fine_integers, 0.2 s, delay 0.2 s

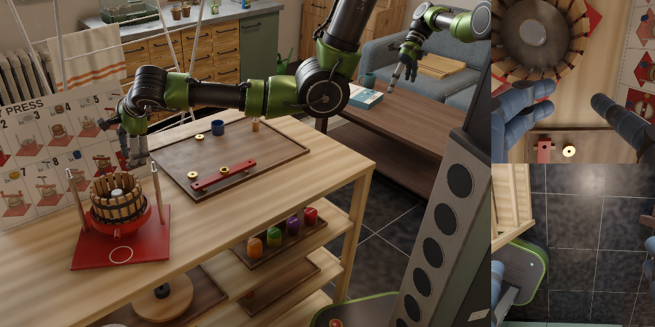R 594 -223 144, 5 2 -100, 52 -85 1, 126, tips 0 -75 146, 12 74 147, -12 74 147. L 274 721 179, 8 22 -97, 90 41 16, 33, tips 0 25 145, 12 -24 146, -12 -25 146. Base. Camera -587 630 718, 80 -19 -56, -23 -97 0
59448,-22315,14404,-30160,-8450,-830,12610,0,-7485,14559,1151,7362,14674,-1152,7362,14674,27449,72113,17949,-16439,-25922,-3524,3264,0,2529,14533,1152,-2419,14622,-1151,-2470,14632,0,0,0

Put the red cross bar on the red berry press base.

59473,-22350,14390,-30151,-8446,-854,12610,0,-7483,14560,1152,7360,14675,-1152,7360,14675,34978,60826,14530,-16922,-25918,-6143,3249,0,2517,14514,1151,-2469,14627,-1151,-2447,14629,7,-9,1
